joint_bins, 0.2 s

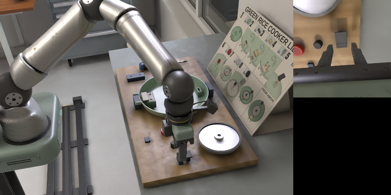R joints -12 51 -65 96 50 67 -68, 507 -268 71, 0 0 -100, 3 -100 0, 42. Torso joints 486. Camera 349 -932 778, 9 79 -60, 98 -17 -7

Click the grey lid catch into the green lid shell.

128 129 130 129 129 125 127 97 128
